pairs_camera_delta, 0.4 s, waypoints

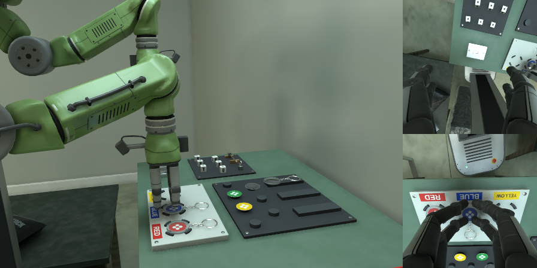R -76 139 651, 3 97 25, -21 -24 95, 5, tips 19 -10 146, 18 12 146, -18 10 147, -18 -11 146. L -142 -88 874, 3 97 25, 37 22 -90, 126, tips 18 74 147, 18 -74 147, -18 -74 147, -18 74 147. Base. Camera 319, -3 -97 -25

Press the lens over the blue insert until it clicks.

R: position x=-3 y=+10 z=+2 rotation rx=+0.0 ry=+0.0 rz=+0.1 grip=-5 thumb thumb_x=+0 thumb_y=+5 thumb_z=+0 index index_x=+0 index_y=-8 index_z=+0 middle middle_x=+0 middle_y=-6 middle_z=-1 ring ring_x=+0 ring_y=+6 ring_z=+0 | L: position x=+0 y=+0 z=+0 | base forward=+0 left=+0 turn_left=+0.0
